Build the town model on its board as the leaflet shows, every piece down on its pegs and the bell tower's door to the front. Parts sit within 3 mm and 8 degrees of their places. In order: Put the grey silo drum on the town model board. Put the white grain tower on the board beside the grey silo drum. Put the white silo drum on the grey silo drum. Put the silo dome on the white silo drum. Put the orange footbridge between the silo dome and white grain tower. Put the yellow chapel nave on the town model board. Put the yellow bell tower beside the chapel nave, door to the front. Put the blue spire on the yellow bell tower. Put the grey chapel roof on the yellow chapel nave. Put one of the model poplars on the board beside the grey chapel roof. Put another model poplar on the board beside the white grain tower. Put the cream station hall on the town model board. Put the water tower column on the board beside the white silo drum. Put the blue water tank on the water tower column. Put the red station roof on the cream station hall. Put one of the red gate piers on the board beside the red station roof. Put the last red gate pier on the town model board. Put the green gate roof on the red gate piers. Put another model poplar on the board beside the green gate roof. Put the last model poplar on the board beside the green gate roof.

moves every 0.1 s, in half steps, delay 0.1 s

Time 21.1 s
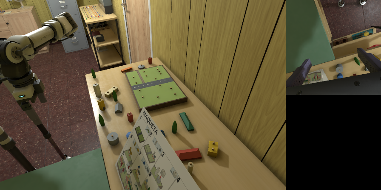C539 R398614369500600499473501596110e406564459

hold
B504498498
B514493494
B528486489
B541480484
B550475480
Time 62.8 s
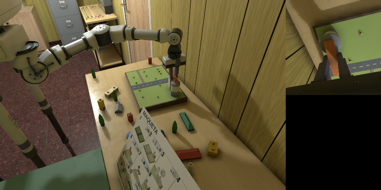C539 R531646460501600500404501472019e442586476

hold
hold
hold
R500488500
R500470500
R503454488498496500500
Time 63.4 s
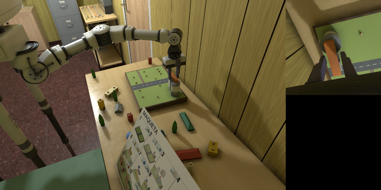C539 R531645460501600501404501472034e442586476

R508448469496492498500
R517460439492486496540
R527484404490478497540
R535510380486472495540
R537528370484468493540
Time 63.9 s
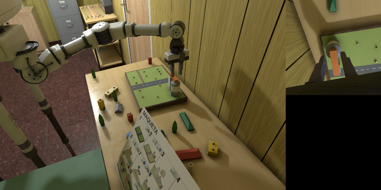C539 R534635448503600496407501463034e445582470

R537534372481464489540
R537534372481460487526
R539536374483460485500
R541536373483460483500
R541538373483460481500
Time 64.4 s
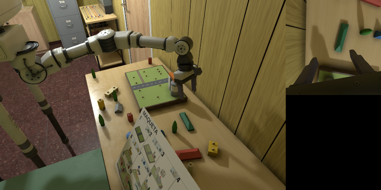C539 R544643415515597483424501435075e451588459

R541536373485460481500
R539536374487462481500
R541536375489464481500
R539536382491468482500
R538536388493472484500
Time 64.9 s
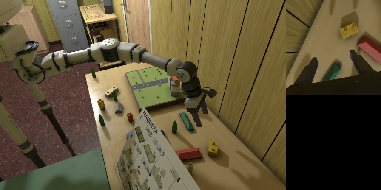C539 R554653383536591480451501413075e457593442

R531538408495478486500
R521536439497486490500
R512528473500492494500
R506512492
hold
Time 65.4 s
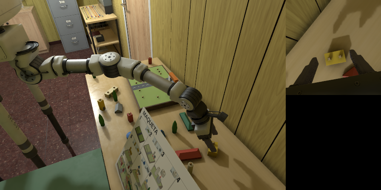C539 R561661363547586483466500406075e458600422

R500500500
hold
R500512500
R500530500
R502544502
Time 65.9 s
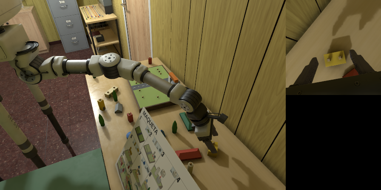C539 R561663363548586484466501406075e458600422

R502548500
R500538500500502500460
R500520500500502500460
R500502502500500500460
hold
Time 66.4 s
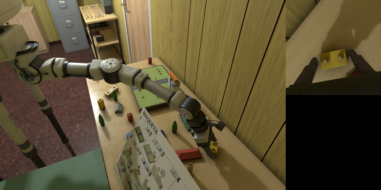C539 R561672363548586483466501406075e458605420

R500500500
R502500500500500500460
R500500500500500500490
R500500500500500500490
R500490500500500500490
R500470500
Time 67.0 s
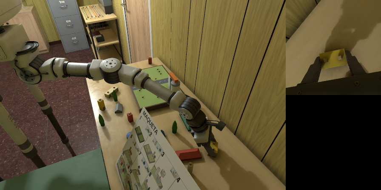C539 R561672363548586484466501406055e458605420

R498440502
R492412508500498500500
R477404523500494500500
R455414547500492500500e491420593
R434438572500490502500e479420619
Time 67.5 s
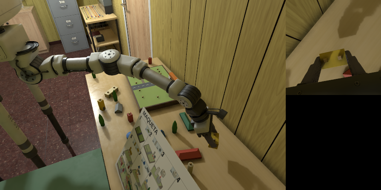C539 R559656364548586484468501405055e458595426

R419460591500488502500e467424628
R414480601500488502500e457434625
R416492609500486502500
R420502615500484502500
R426508616500484502500
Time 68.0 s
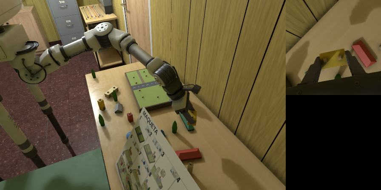C539 R540646387550586489477501403055e450577457

R431512618500484502500e438496606
R437512622500484502500e436508602
R443512625498482500500e429500592
R451512629500482500500e426492580
R457512631500482500500e425520582
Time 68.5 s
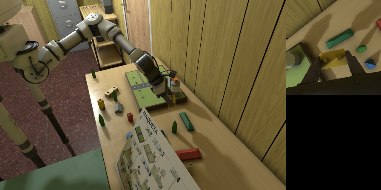C539 R522648418551586496492500400055e433573483

R463512632500482502500e424528576
R470512634500482502500e424516564
R476510634500484500500e429506550
R482510633500484500500e430504544
R490510635500484500500e440508535
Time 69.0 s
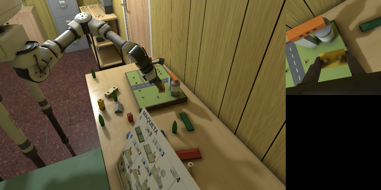C539 R513651455550586504509500400055e410577503

R496510636500484500500e448510529
R502512636500484500500e455514525
R508510636502486500500
R514510635502488500500
R517510627500488500500
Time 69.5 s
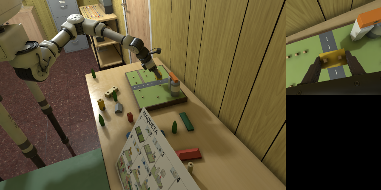C539 R513654490549586511522501402055e400581509

R519510617500490500500
R515514589500494500500
R509522554500496498500
R505522524
hold
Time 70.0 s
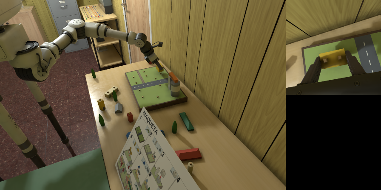C539 R516658513549586514528500404055e400587510

R502502500
hold
hold
R500506498502502502500
R500512498
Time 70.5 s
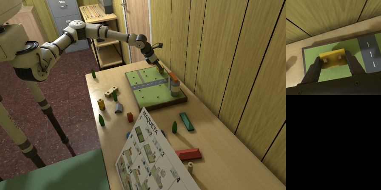C539 R516659513549586514528500404055e400588510

R500514498
R500514500
R498512500
R498512500
R500514500
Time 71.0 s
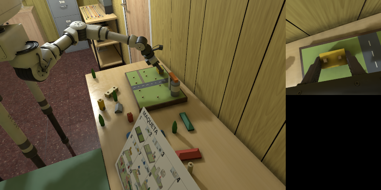C539 R516662513548586515527501404055e401589510

R502514500
R500508500
hold
hold
R500504500500500500510
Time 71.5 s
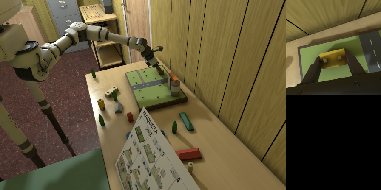C539 R516664513549586515527501404055e401590510

R500504500500500500509
hold
hold
hold
R500498500
R500488500
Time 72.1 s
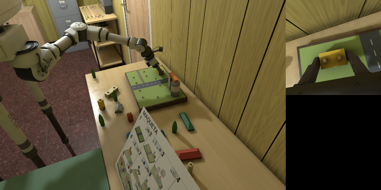C539 R516664513549586515527501404064e401590510

R500466500
R487452491498498502480
R466454474498494508500
R439466449495490514500
R412480427493484520500
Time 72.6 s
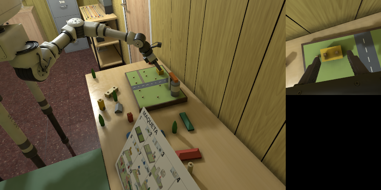C539 R512656510545588515530501405055e399585510

R393490414489478525500
R387496406488474529500
R384498404484470533500e476480501
R384498404482470533500e480494503
R384496404480468533500e482492501
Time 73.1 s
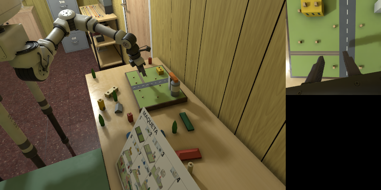C539 R482653484518598511552500414044e390573510

R384496402478468533500
R384496398476468533500e480512509
R386494398474468530500e471532518
R386494398472470528500e465528516
R386492400473472526500e463514510
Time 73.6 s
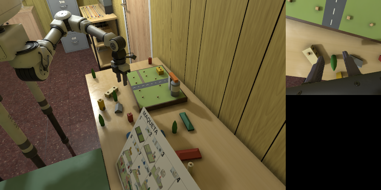C539 R456652462494600494572500430044e385574511

R392494402475474521500
R398496406477478517500
R415504423483484513500
R443514447488490509500
R470518472492494504500
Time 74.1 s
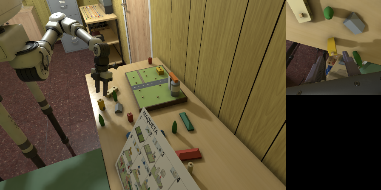C539 R431652439483595475583500445044e376576513

R489510489
R498502496
hold
hold
R502516500
R502536500498502500500
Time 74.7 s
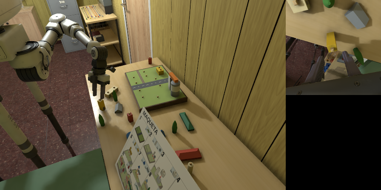C539 R428654437482594472584500446044e375578514

R502558500
R500568500500502500500e518540507
R500562500
R500546500500500500460
R500524500500500500460
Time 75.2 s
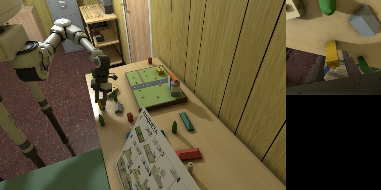C539 R429667437481594471584500445044e379586515

R500508500500500500460
R500500500500500500466
hold
hold
R500496500
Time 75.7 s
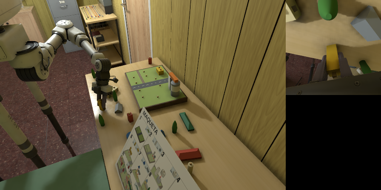C539 R429671437481594471584500445023e380587515

R500478500
R502454502500502500500
R504424508500510500500
R511406515500520500500
R532408538500534500500
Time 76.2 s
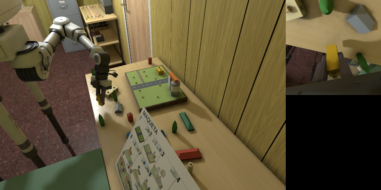C539 R429659438480594472581500442023e378582514

R556424561500546500500e524488495
R577448584500558502500
R588470595500568500500
R594488603500576500500
R596498605500580500500
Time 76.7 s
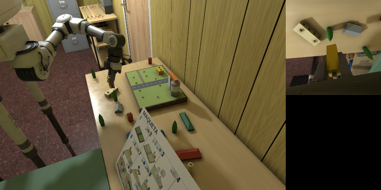C539 R446644457470594484545499411023e385579513

R596506605502582500500e575494476
R594510605502584500500e569484472
R594508605502584498500
R596508603502584498500
R598510603502584498500
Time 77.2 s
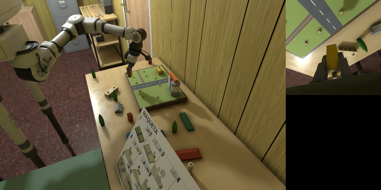C539 R470645483467594508475499403023e403579507

R600510604502584500500
R602510606502582498500
R604510606502578498500
R604512604502572498500
R600514599502564498500
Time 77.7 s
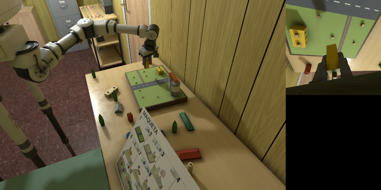C539 R496647509481594527418500442023e416583501

R585522583502550498500
R564532564504536500500
R536544538504520500500
R515548515
R502532504
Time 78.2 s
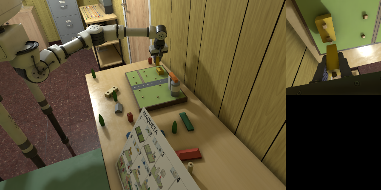C539 R512655526491594533404500472023e428592493

hold
R500502500
hold
hold
hold
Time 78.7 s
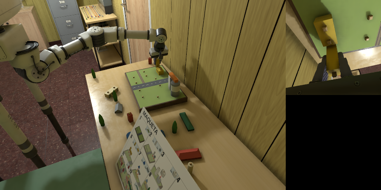C539 R512657526491594533404501472023e428593493

R500506500500502500500
R500514500
R500516500
R500514500
R500512500
R500512500
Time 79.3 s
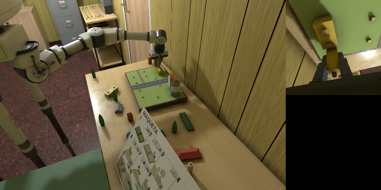C539 R512660526491594533404501473023e428594493

R500516500
R502520500
R502512498
hold
hold
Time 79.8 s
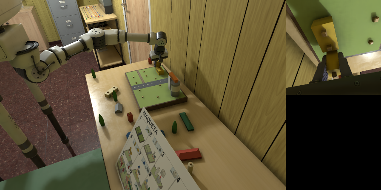C539 R512662526491594534404501472023e429596493

R502504498500502500515
hold
hold
hold
hold
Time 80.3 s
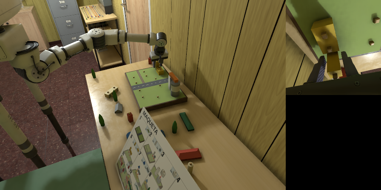C539 R512663525491594534404501473038e429596493

hold
R498488502
R500468502
R500442500
R500420494498500500500
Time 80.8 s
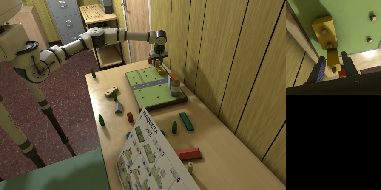C539 R512658526492594534404501473038e428594493

R499422474496500500510
R497440442496500498500
R497468406496500498500
R495490380494502498500
R496508366492502498500
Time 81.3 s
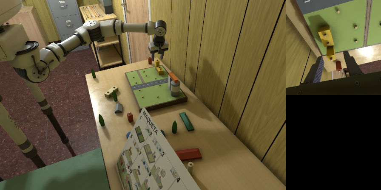C539 R511644512493595531404501474048e426585494

R496516364490502499500
R496518362490502499500
R496518362488502499500
R498518362488502497500
R496518362488502497500
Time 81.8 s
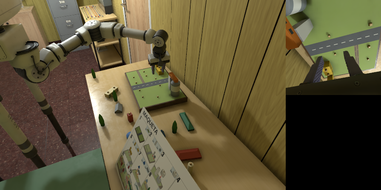C539 R511647476495597523403501476048e428584492

R496518362488502497500
R498518362488502499500
R498518362488502499500
R496518362488502499500e538522460
R496518364488502497500e540526456
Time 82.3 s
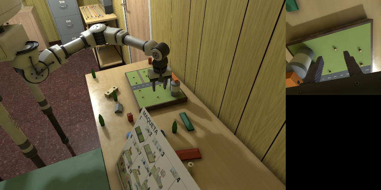C539 R510653437498599512403501477048e438588482

R498518364488502497500
R498518362490502497500
R496518364490502499500
R497518368490502499500
R497520374492502498500
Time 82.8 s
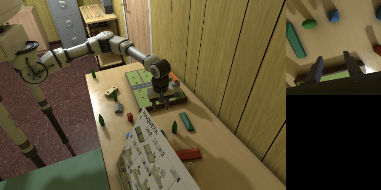C539 R509657406500600504402501479048e447592470

R498522396494502498500
R498528432
R500524468
hold
R500502498
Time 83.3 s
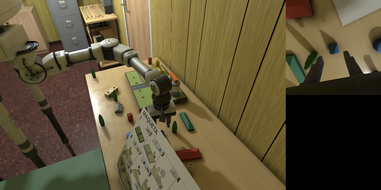C539 R509663386501600501402501480048e453597457

R500500500
hold
R500506500
R498518500498502500500
R498536500
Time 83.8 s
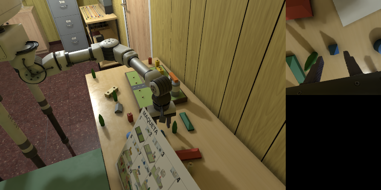C539 R509664386501600500402501480048e453598457

R500554500
R500558498
R500546500
R498528500500500498460
R500512500500500498460
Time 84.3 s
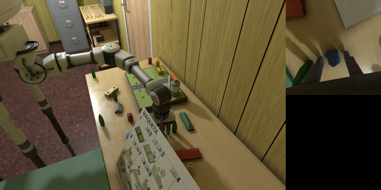C539 R509676386501600500402501480048e453604456

R500502500500500500460
hold
R500500500
hold
R500500500500500500463
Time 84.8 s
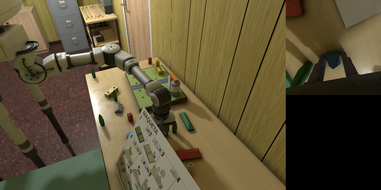C539 R509676386501600499402501480030e453604456

hold
R500490504
R501474512
R502462540
R502460576500498500500
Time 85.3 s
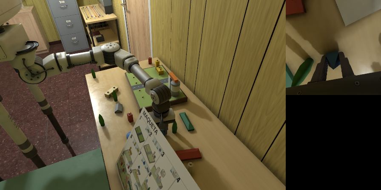C539 R509672389501600500402501481027e452601459

R502464610
R503470628
R504472634500498500500
R504474634
R504472634500498502500e450492567
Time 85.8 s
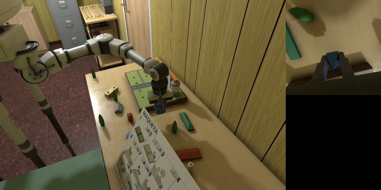C539 R509664418502600499402501479027e443597476

R506472636500496502500
R506474636
R504472636502496500500
R504472636
R504472636500498500500
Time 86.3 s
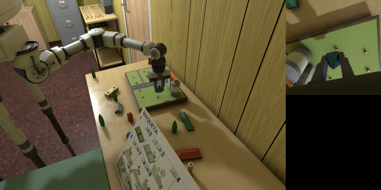C539 R510657453501600500403501476027e430594491

R506472634500498500500
R506472634500496500500
R506472634
R504472636502498500500
R504472636502498500500
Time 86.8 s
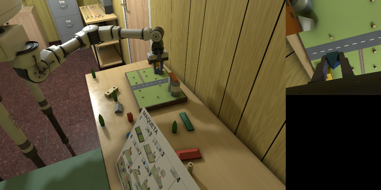C539 R511650487501600499403501474027e422592498

R504472636
R503476628502498500500
R504480614502498500500
R503492586
R503510552
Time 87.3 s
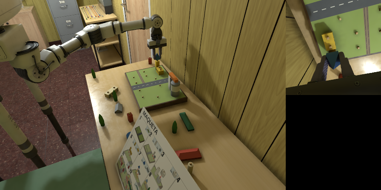C539 R512643520501600499404501473027e424590497

R503518524
R502512508
hold
hold
hold
R500506498498498498500
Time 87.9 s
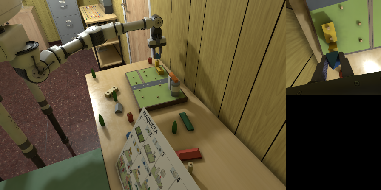C539 R512646525501600500404501473027e427592494

R500514496496496498500
R500516496496498498500
R500514498
R500512500
R498512502
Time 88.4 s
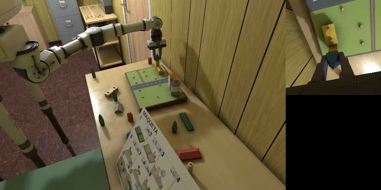C539 R512649524502600498404501471027e426593495

R500514500
R500514500
hold
hold
hold
